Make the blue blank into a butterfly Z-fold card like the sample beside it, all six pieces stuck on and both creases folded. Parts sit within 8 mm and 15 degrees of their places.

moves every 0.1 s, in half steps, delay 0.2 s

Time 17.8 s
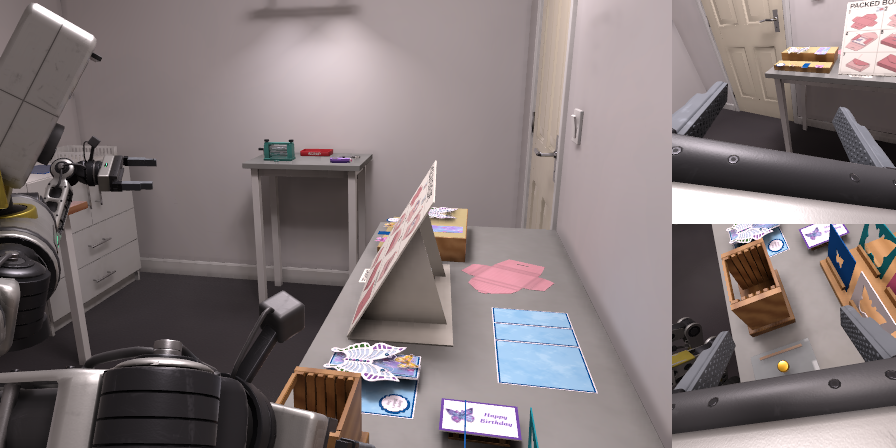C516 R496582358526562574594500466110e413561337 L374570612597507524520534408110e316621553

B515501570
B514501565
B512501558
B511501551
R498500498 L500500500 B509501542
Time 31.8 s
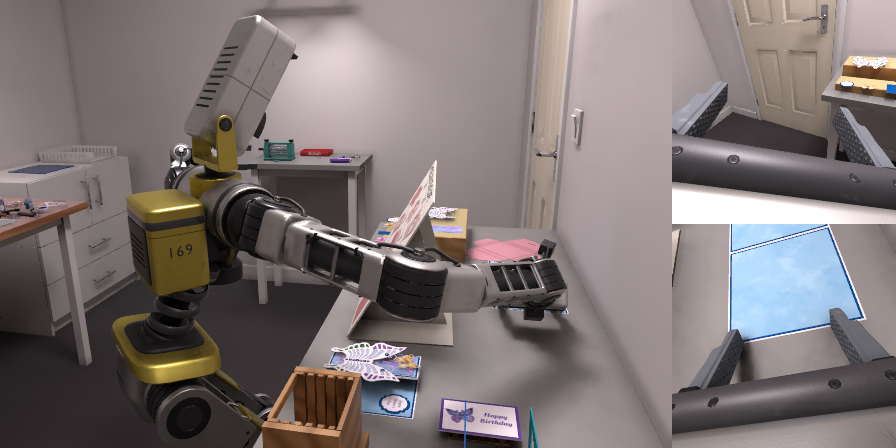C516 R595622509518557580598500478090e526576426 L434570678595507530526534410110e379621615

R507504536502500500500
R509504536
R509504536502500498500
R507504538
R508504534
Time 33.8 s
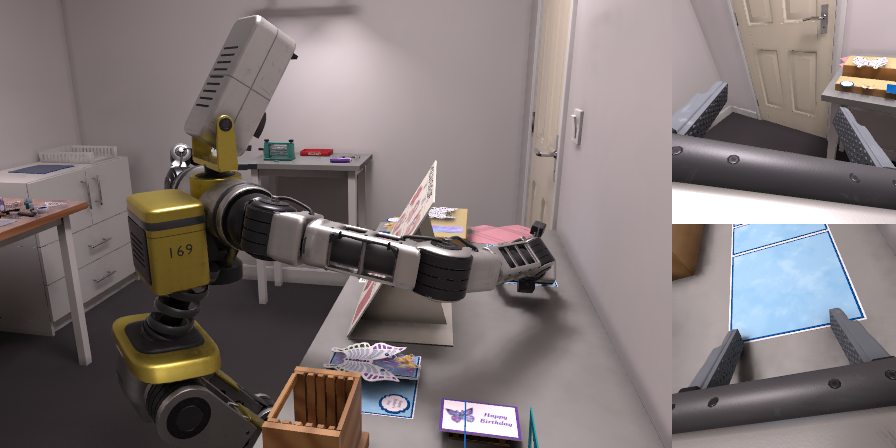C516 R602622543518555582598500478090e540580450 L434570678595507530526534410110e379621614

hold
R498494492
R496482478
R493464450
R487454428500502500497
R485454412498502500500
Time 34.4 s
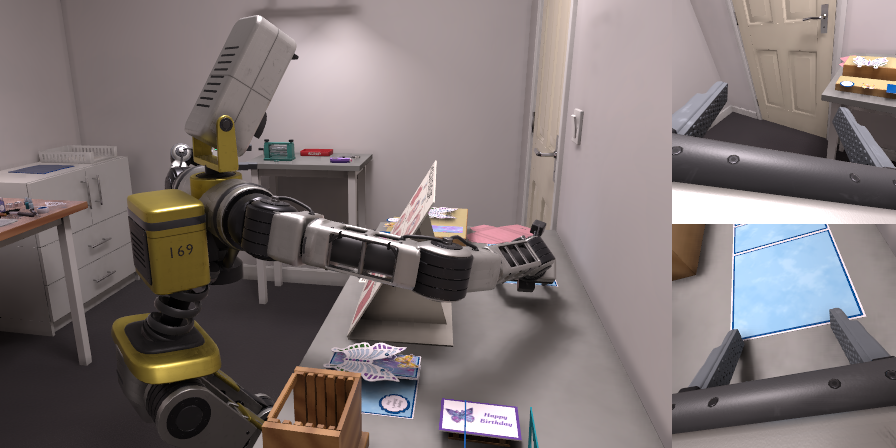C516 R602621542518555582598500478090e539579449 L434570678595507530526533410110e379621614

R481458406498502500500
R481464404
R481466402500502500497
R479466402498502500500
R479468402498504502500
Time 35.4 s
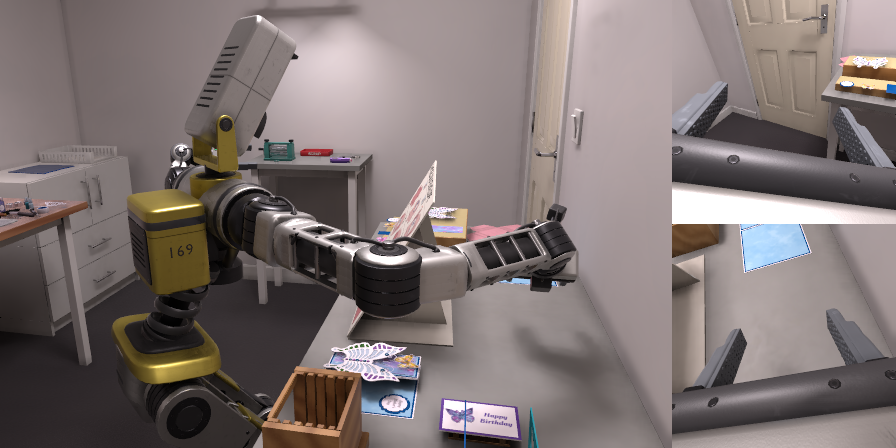C516 R592601491522557579596500473084e515570416 L434570678595507530526534410110e379621615

R475466404500506502500e452500473
R473466406498506502500e452502477
R471464408498508500500
R467460410500510500500
R461456413500510500500
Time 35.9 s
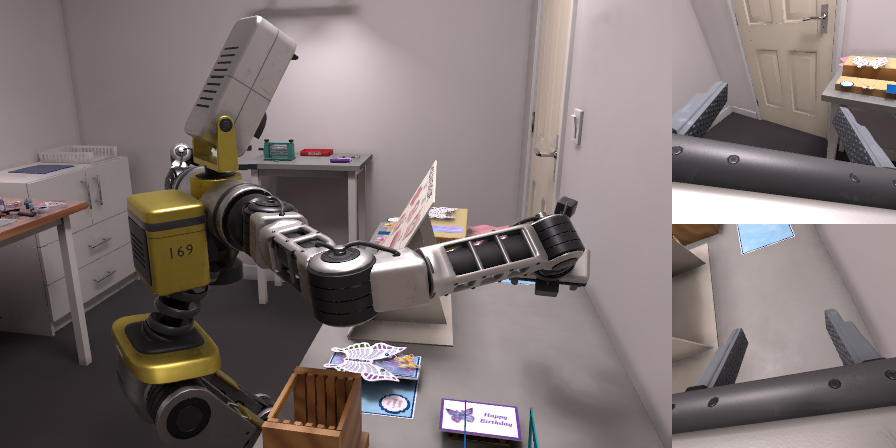C516 R585591465526557578595500468081e501569408 L434570678595507530526534410110e379621615

R455454419500512500500
R451450425500516500500
R441446437500518502500e436502487
R435444449500520502500e430500491
R433444463500522500500e426496493
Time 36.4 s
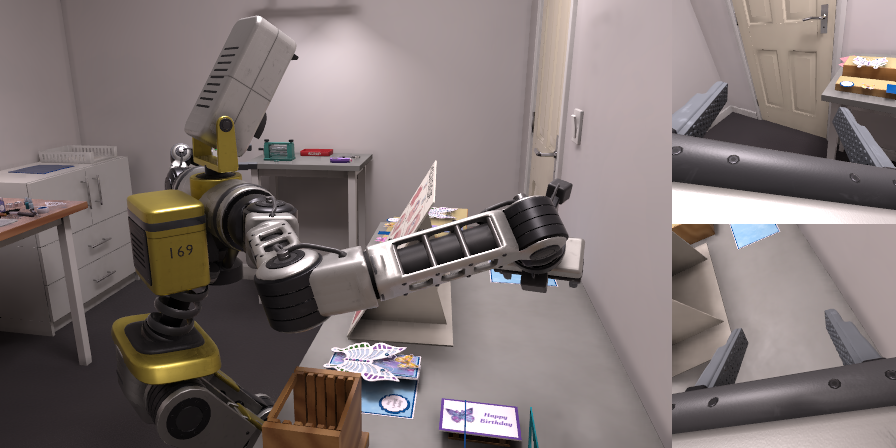C516 R574579442535557574590500457081e485568404 L434570678595507530526534410110e379621615

R432448479500522500500e426494499 Le500500502
R448460491500516500500
R468476498500510500500
R486488500
R496498500500502500500
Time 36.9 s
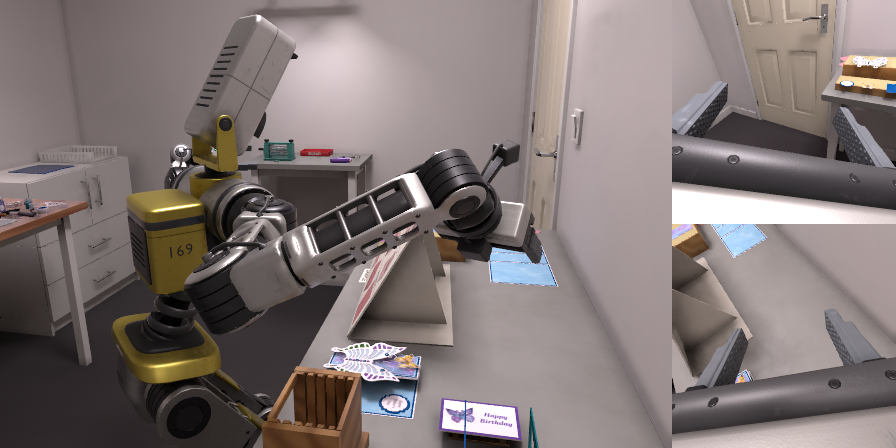C516 R557565433548558566581500441081e467567402 L434570678595507530526533409110e379621614

R500500500
hold
R500500502 L498500500 B499500499
B495500501
B487500503
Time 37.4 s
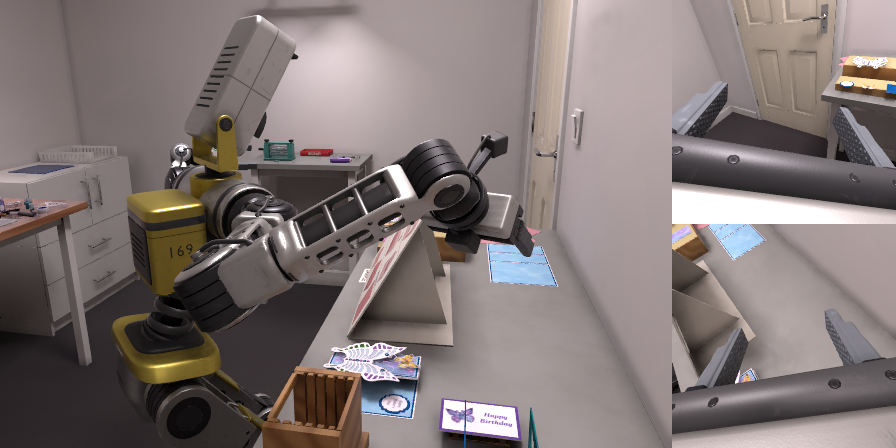C516 R555564433550558564579500439081e464567402 L434570678595507530526534410110e379621614

B477500506
B468500508
B459499511
B452499513
B446499514
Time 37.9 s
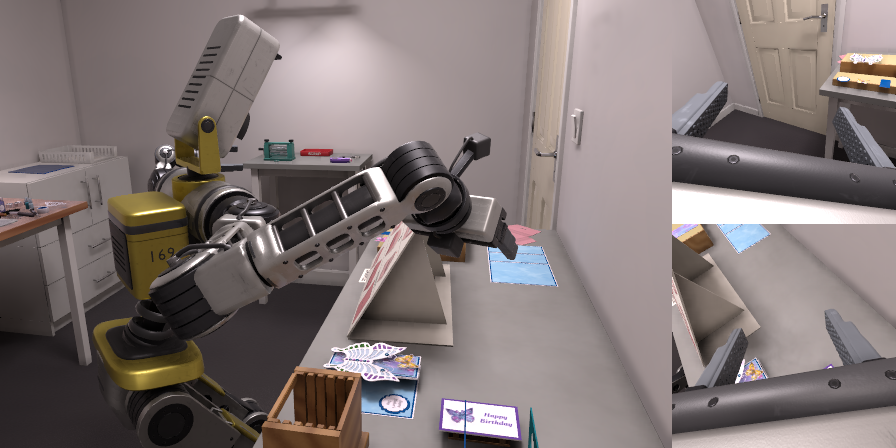C516 R547564429549558565580500440081e458566398 L422570672595507532528533410110e370621609

B440499516
B436499517
B433499518
B432499518
B431499518
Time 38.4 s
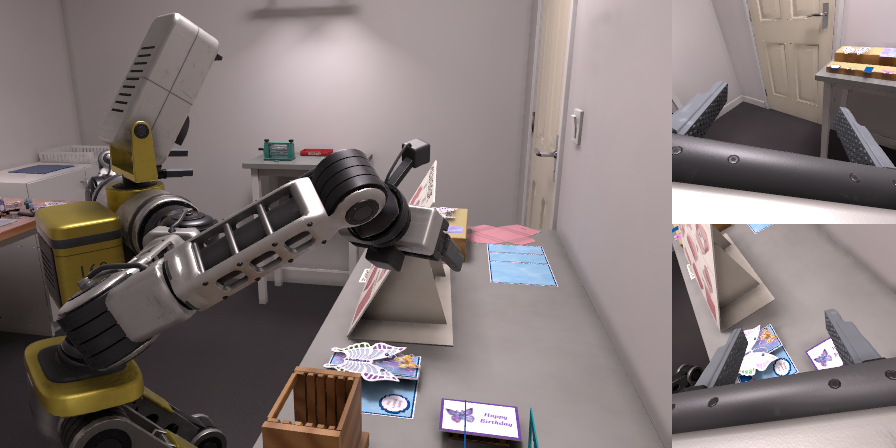C516 R526564418545558568584500445081e440566383 L386570653592507537533534412110e340621588

B432499518
B435499517
B439499516
B443499515
B449499514
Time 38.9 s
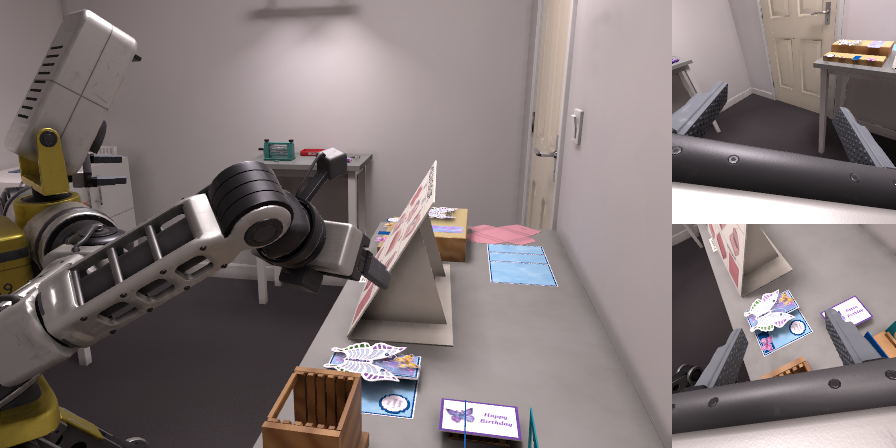C516 R502564404540558571587500451081e419566363 L347570629590507544539534414110e305621561

B456500512
B465500509
B473500507
B482500505
B492500503
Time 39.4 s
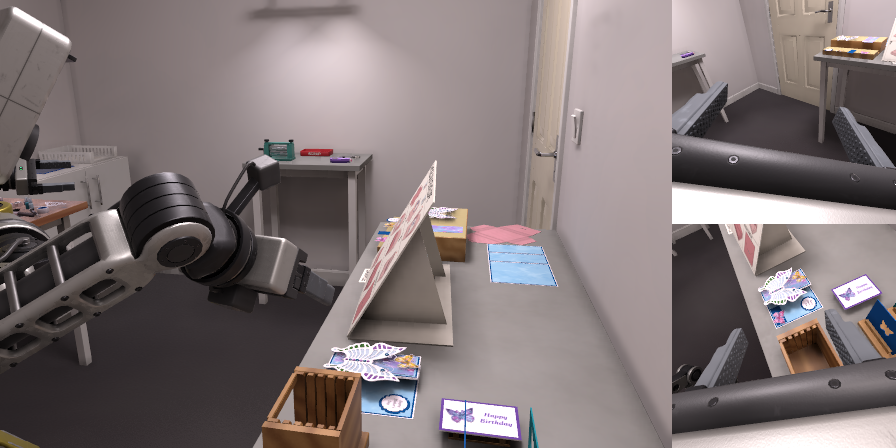C516 R486564393537558573589500455081e403567346 L320570610588507548543534416110e279621538

B499500505
B504500513
B507500526
R502500502 L498500500 B509500539
R502500504 B511500550
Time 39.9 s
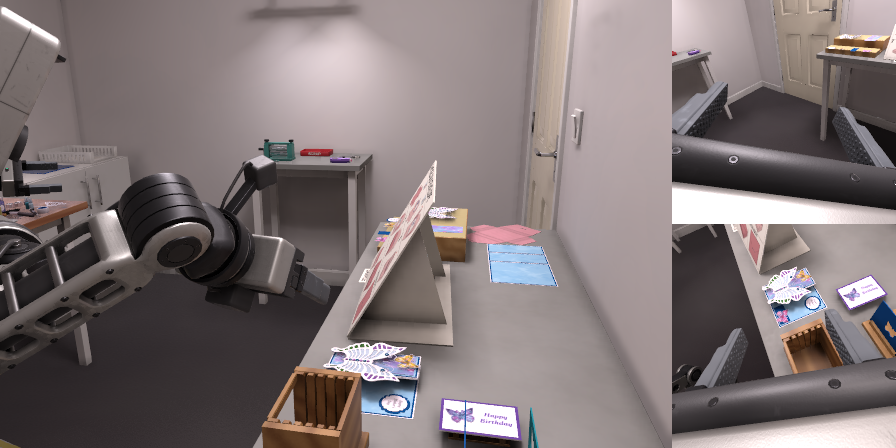C516 R487564397535558574591500458081e404567346 L314570608586507551546534418110e276621535

L498500500 B513501559
R500500502500498500500 L498502500 B515501566
R500500502 B517501572
B518501575
B518501576
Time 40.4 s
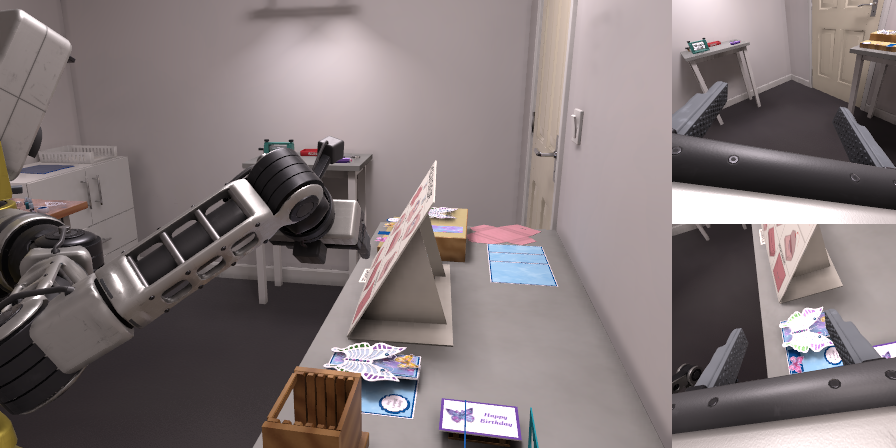C516 R500564434517558580598500479081e428566364 L286570603573507568562534429110e265621525

B517502574
R500500500 B516502571
B515501565
B514500558
B512500548
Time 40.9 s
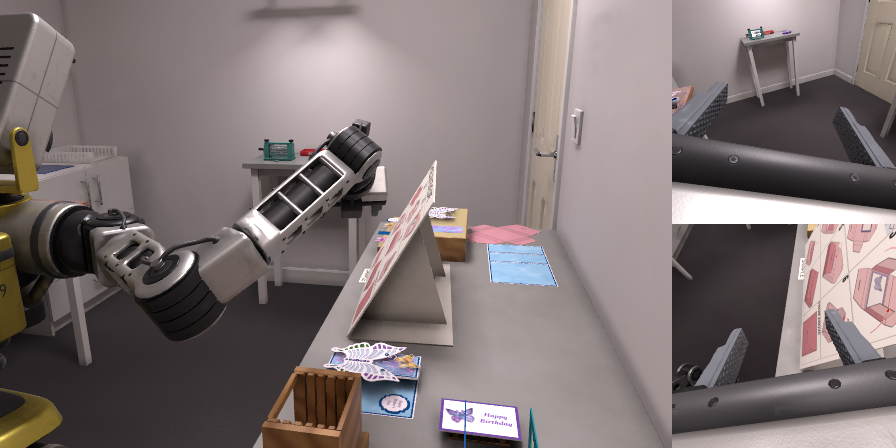C516 R503564489492558581600500509081e458566405 L248570586550507587581533451110e251621503

R500500498 B509500538
L500500502 B506500526
R502500496 L502498502 B503500513
R502500496500502500500 B502500503
L502500500 B505500498
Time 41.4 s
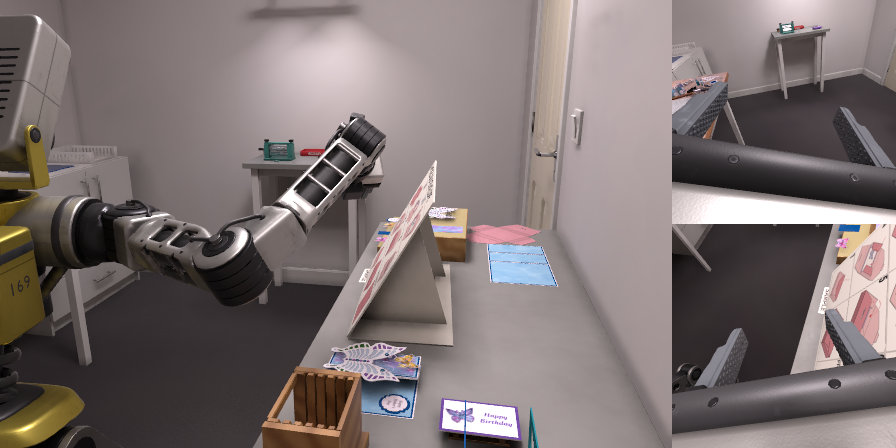C516 R500564512482558580598500522081e465566422 L235570577538507592586533462110e249621494

B512500497
B519500497
B524500497
B530500496
B535500495
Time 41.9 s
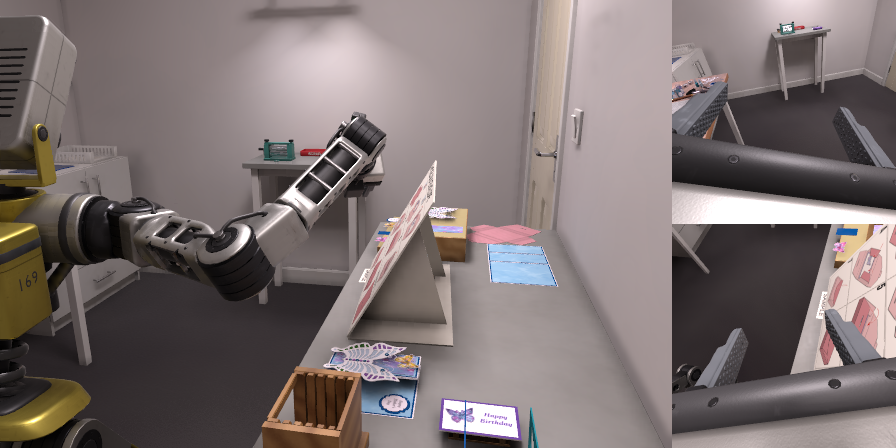C516 R502564516484558580598500520081e466566426 L237570583539507592586534461110e249621499

R500500502 B541500495
B546500494
B550500493
B554500492
B558499492
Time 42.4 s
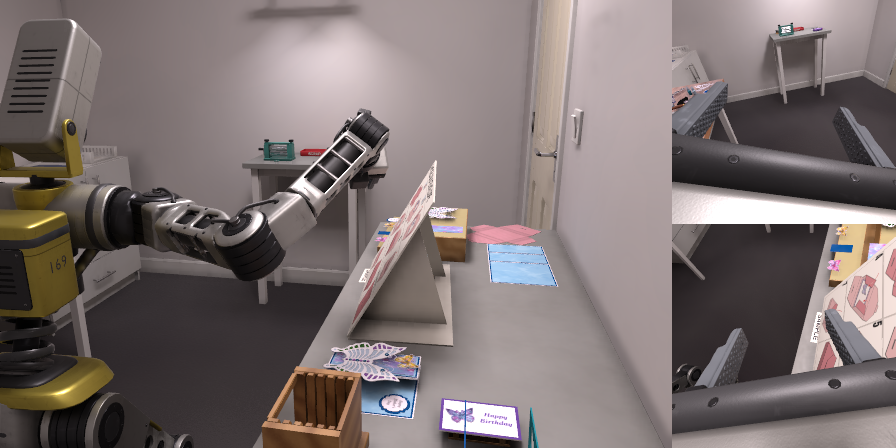C516 R505564535485558580598500518081e468566444 L242570607541507591585534459110e253621521

B561499491
B564499491
B567500491
B570500490
B572499490
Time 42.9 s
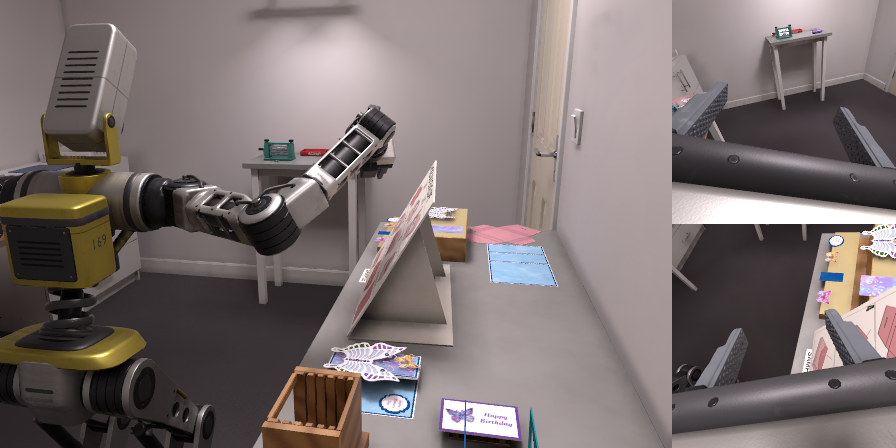C516 R513564562488558581599500515081e472566472 L252570643544507590584534457110e259621556

B573499490
B573499490
B573499489
B573499489
B572500490
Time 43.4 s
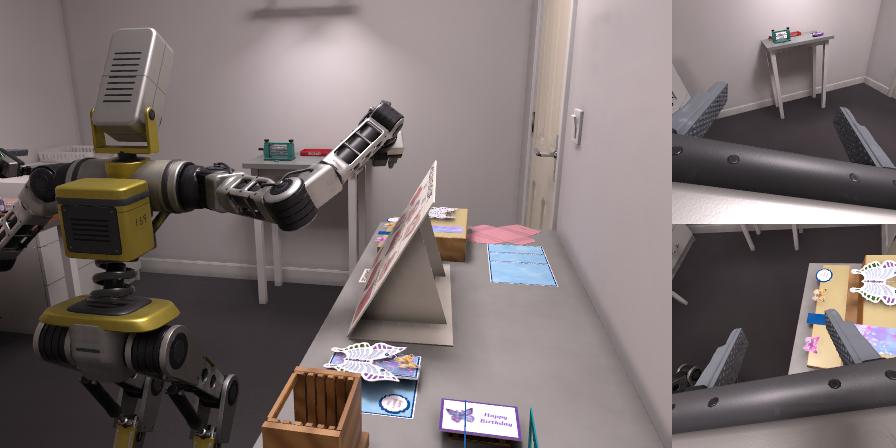C516 R522564595491558581599500511081e477566507 L265570687547507588582533453110e268621599

B571500490
B569499490
B567499490
B564500491
B561500492
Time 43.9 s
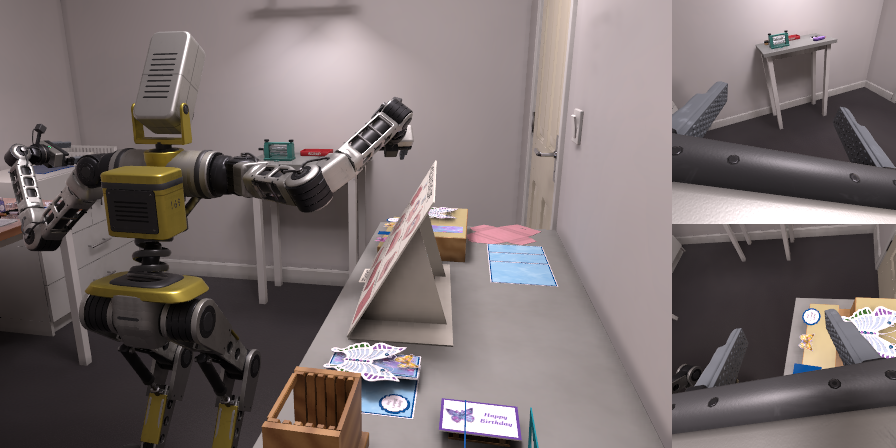C516 R534564630494558581600500507081e486566547 L281570732551507586580534450110e282621649

B558500492
B554499492
B549499493
B544500494
B540500494
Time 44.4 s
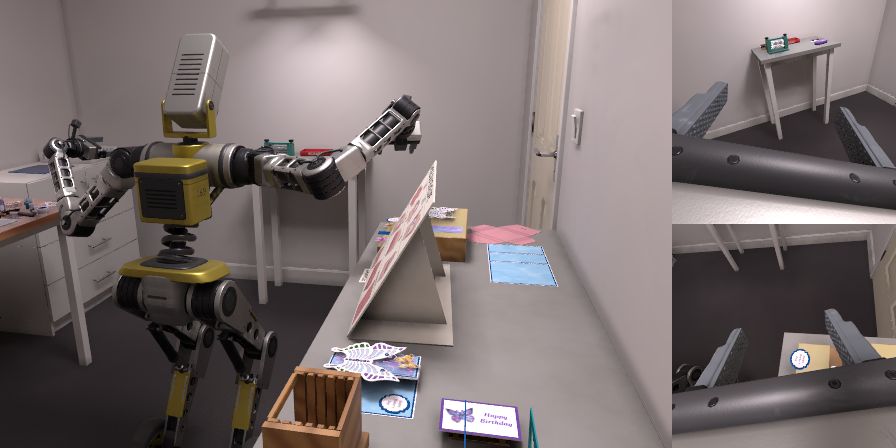C516 R543564655497558582600500504081e493566573 L293570765554507584578533447110e292621681

B535500495
B529500496
B523500497
B517500498
B511500498
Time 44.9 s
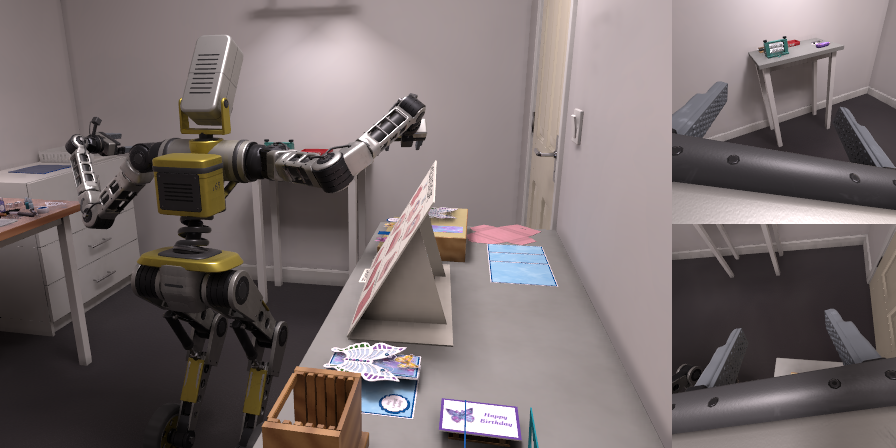C516 R548564669498558582600500502081e497566587 L300570783555507583577534446110e297621698

B505500499
B503500498
B506500494
B513500488
B520500483
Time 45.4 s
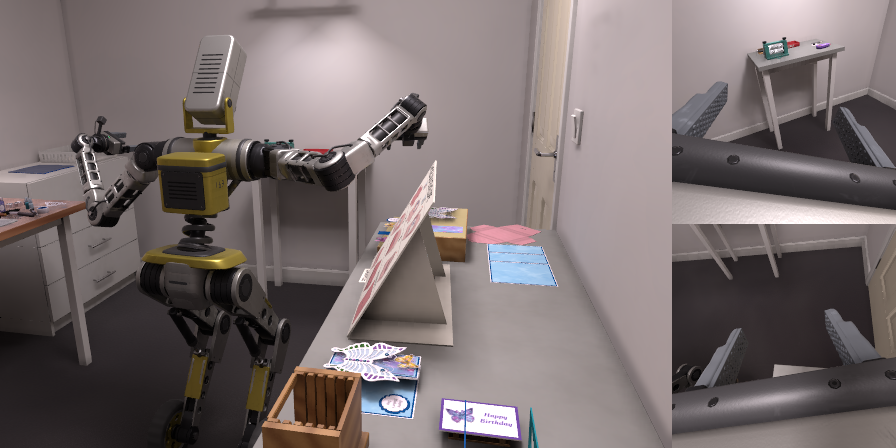C516 R550564672499558582600500501081e498566591 L303570788556507583577534446110e299621704

B526499478
R500500500 L502500502 B531499472
B536499467
B541499462
R500500500 B546498458
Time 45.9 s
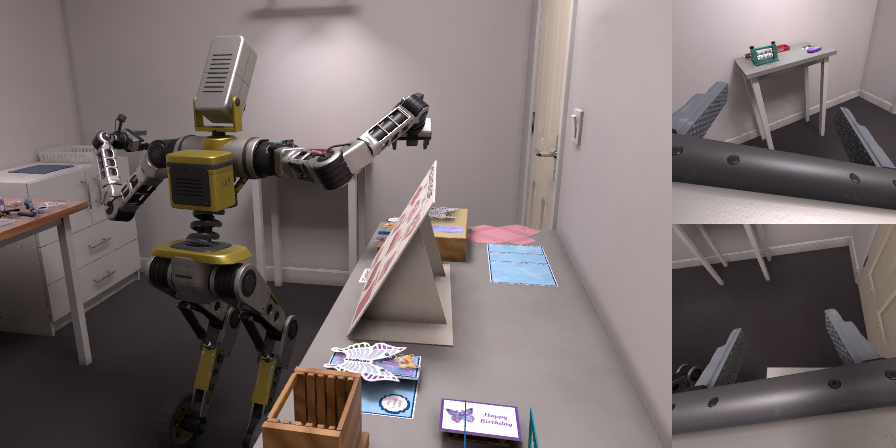C516 R555564671506558581600500493081e497566595 L318570807562507578572534439110e306621721

L502500502 B551498454
B555497450
B559497446
B562497443
B565497441
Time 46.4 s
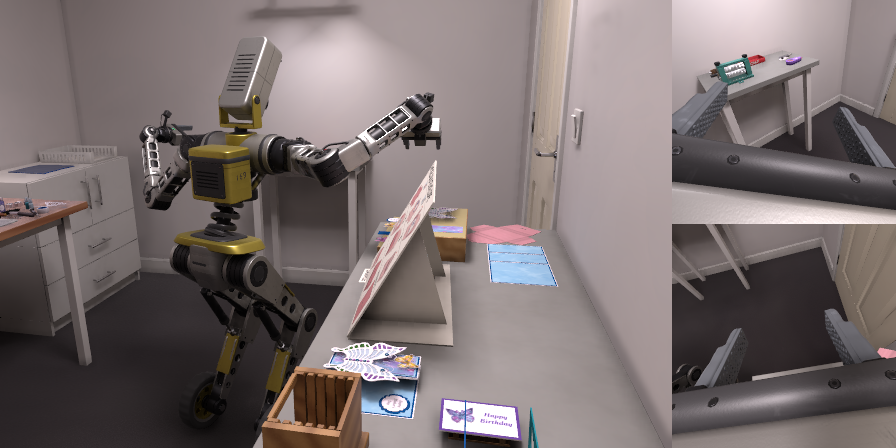C516 R567564669521558579597500474081e495566606 L361570849576507564559533427110e335621769

B568496439
R502502498 B570496436
B571495435
B572495434
R500500500 B573495433
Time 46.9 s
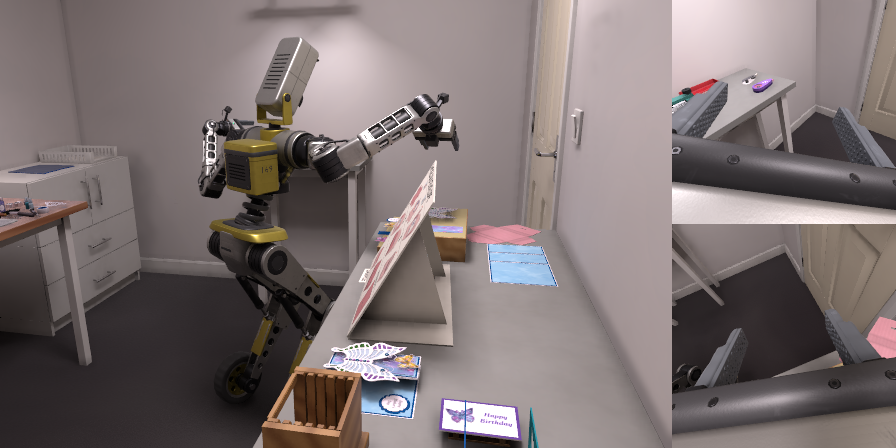C516 R579564664537558573589500454081e495566616 L416570883588507547542533416110e368621806

B573496433
B572496434
B571496435
B570496436
B568496438
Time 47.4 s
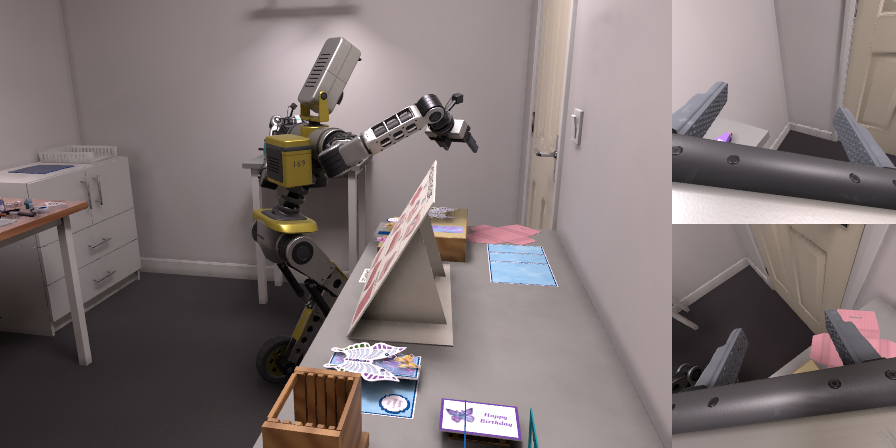C516 R592564655555558561575500433081e499566629 L489570908597507523520533408110e424621845

B566496440
B563497443
B559497446
B555497449
B551498453
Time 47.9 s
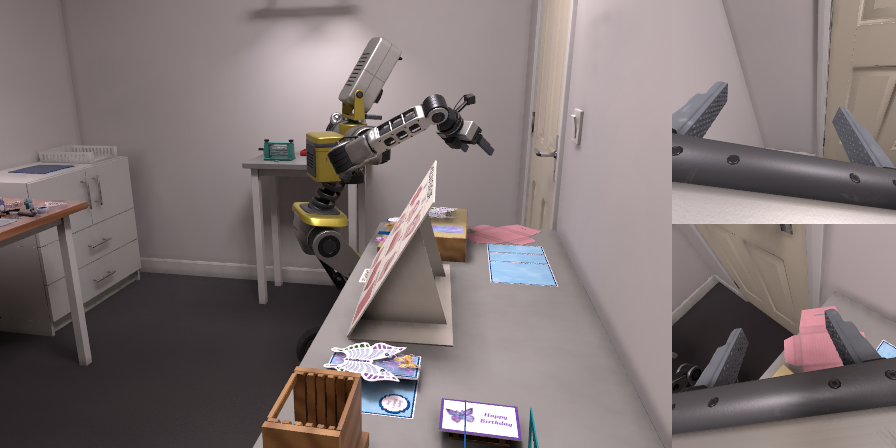C516 R601564644567558547558500418081e505566641 L559570913600507501498533406110e482621868

B547498457
B542499462
R500500500 B537499466
B532499471
R500500500 B526499477
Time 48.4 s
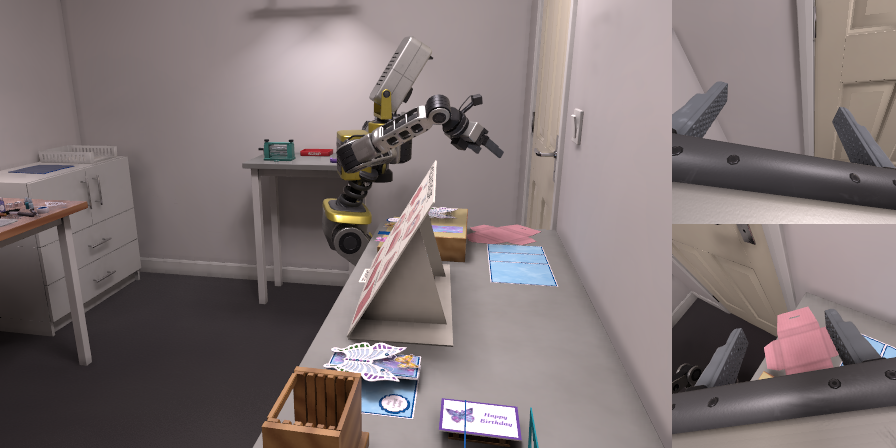C516 R607564634574558534542500409081e512566649 L613570907598507483482534408110e534621876

L498500500 B520500482
R502500500 L494500502 B514500487
L496500502 B508500493
R500500500
hold
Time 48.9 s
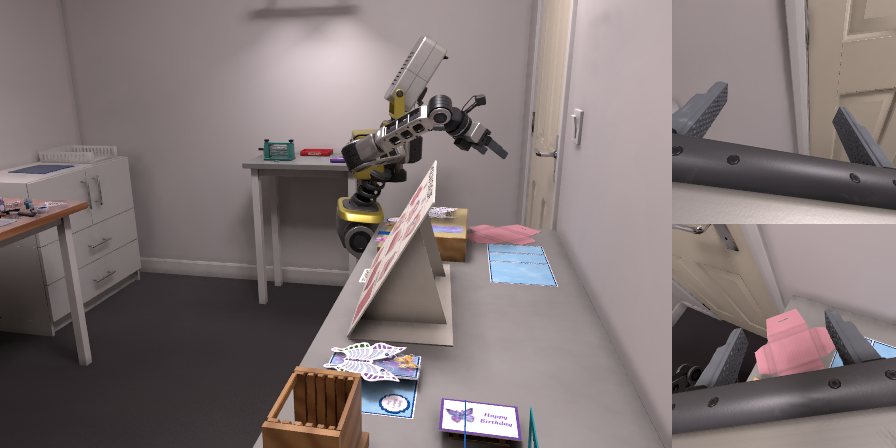C516 R609564630576558530536500407081e515566650 L630570902597507477476533409110e550621876

hold
hold
hold
L502500498
L508502488500504498500
L516504476498508498500e498504496
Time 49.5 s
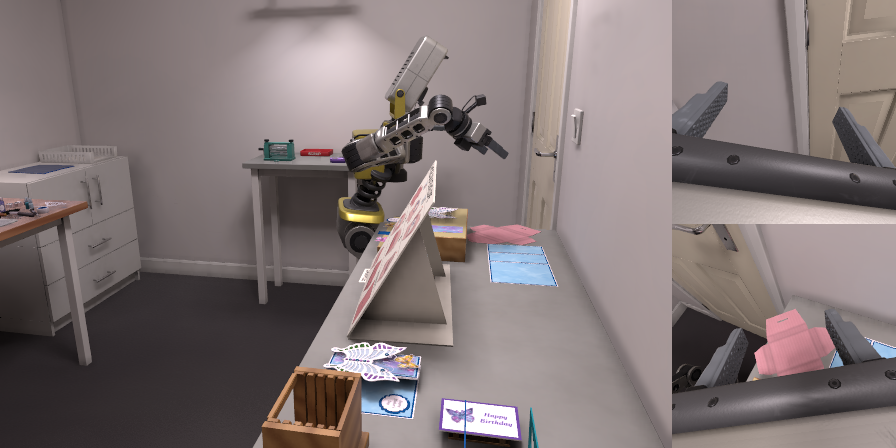C516 R609564630576558530536500407081e515566651 L630570902597507477476533409110e551621876

L525506462496512496500e492504496
L533508446494516494500e492506494
L539514431490520492500e492510490
L541516419486524492500e492510488
L541520407482526492500e490512486
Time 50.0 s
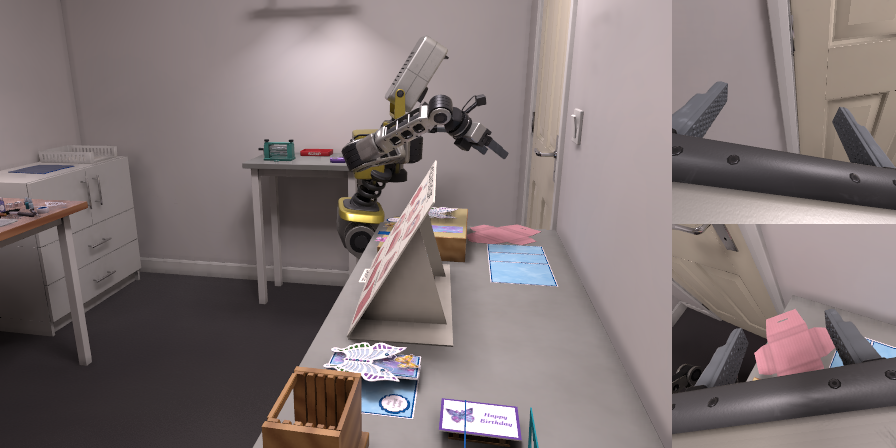C516 R609564630576558530536500407081e515566651 L636571894595503468469532410110e550622875

L537522397476526492500e488512486
L534526390468528494500e484514484
L528528386462528495500e484514482
L522530386456526499500e482516478
L516532388450522503500e480516478
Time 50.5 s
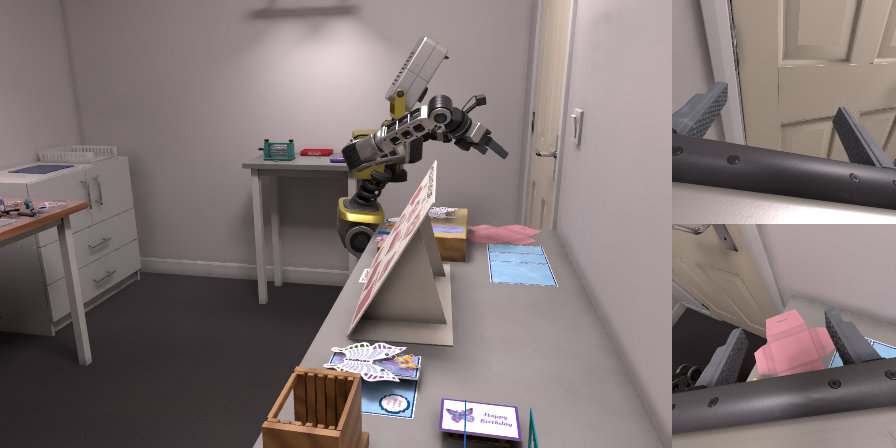C516 R609564630576558530536500407081e515566651 L647577868584488448450517415110e547625872

L512538392444518509500e476514476
L507542398442516517500e476514476
L501548402442514525500e476512474
L497556406442512531500e474510476
L493562408443510537500e472508476
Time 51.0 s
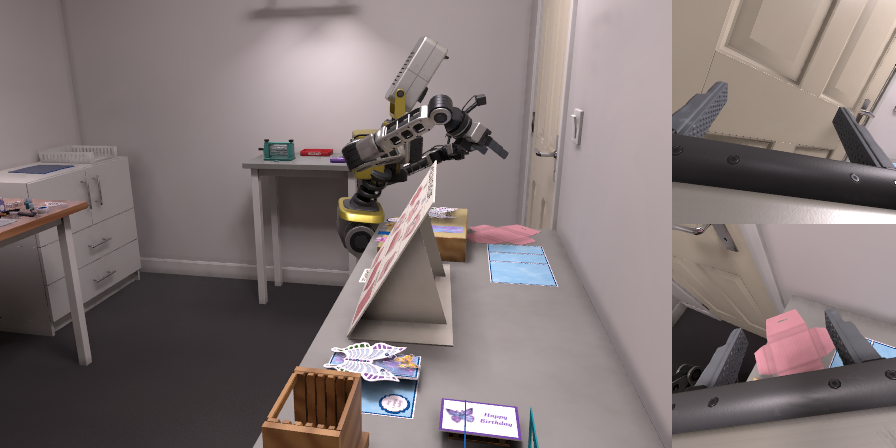C516 R609564630576558530536500407081e515566651 L651586838575465444435475428110e542629865

L489568410447510543500e472508476
L481572410451510547500e474506478
L473572410457510549500
L467568412463512549500
L461560413469514546500
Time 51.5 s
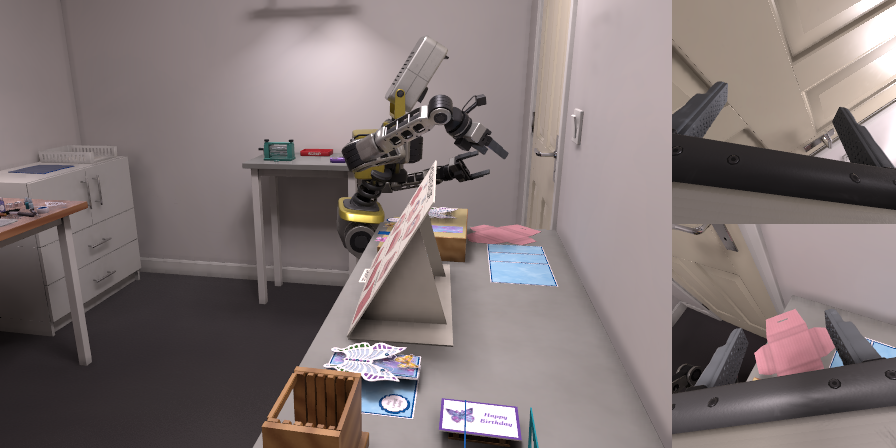C516 R609564630576558530536500407081e515566651 L648606810585470456453419465110e533633856

L459554419473514542500
L457546427477514538500e484498488
L459534437484512532500e486498490
L465526449488512526500e490498494
L473518462490510520500e494498496
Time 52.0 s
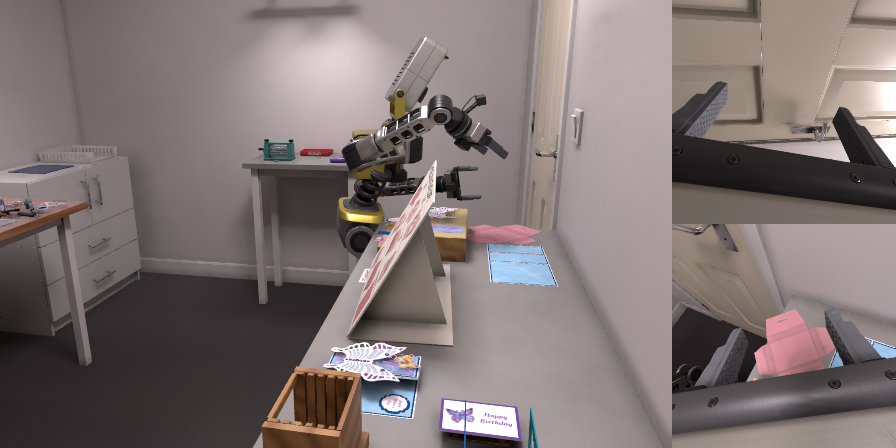C516 R609564630576558530536500407081e515566651 L638620790587490452484402492110e528633852

L482512476494506512500e498500498
hold
hold
hold
hold
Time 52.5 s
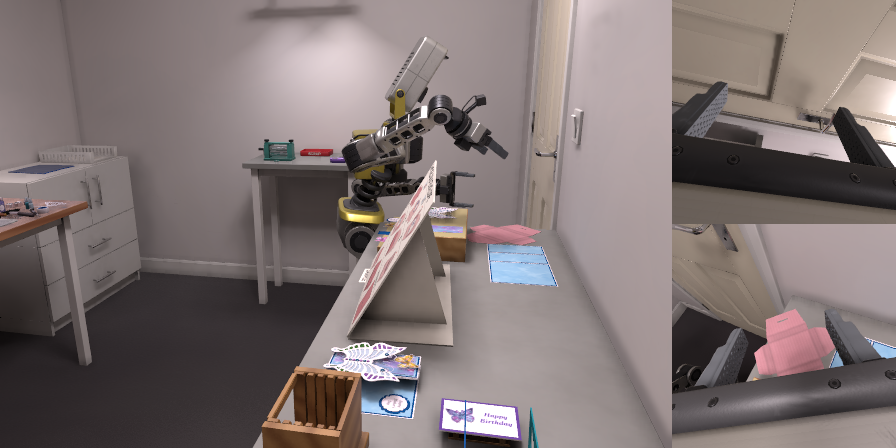C516 R609564630576558530536500407081e515566651 L632624781585500447500400500110e526633851

L500500500 B500500499
B502500494
B504500486
B507500476
B510500467
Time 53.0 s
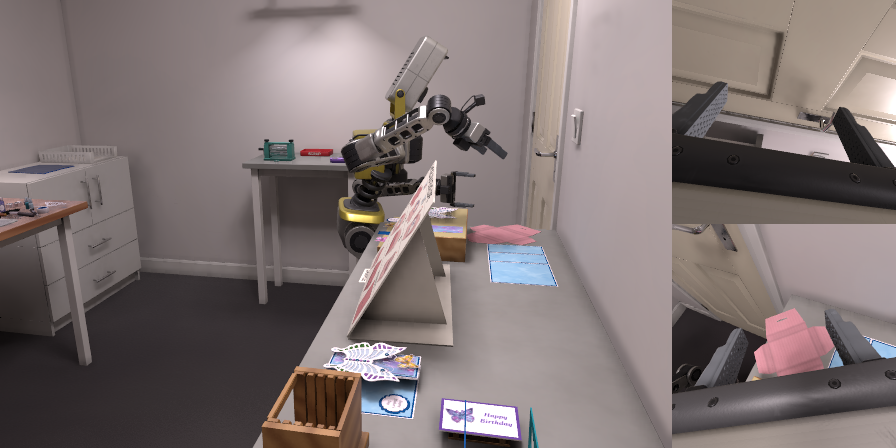C516 R607564629576558529535500406081e515566651 L633624780584500446500400500110e527632851

R498500498 L500500498 B513499459
B515499451
B517499444
B519499438
R500500500 B521499432
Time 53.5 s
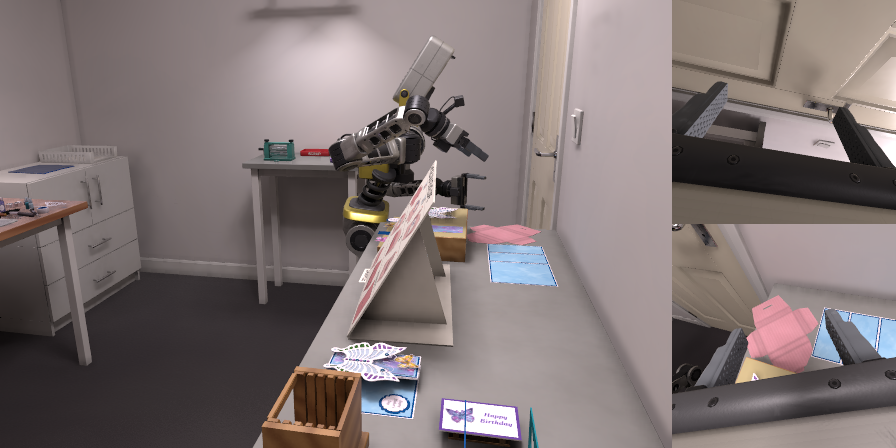C516 R590564620580558515519500402081e502566657 L641624764573500432500400500110e550633852

B522499427
R498500500 B523498424
B524498421
L500500498 B525498419
B525498418
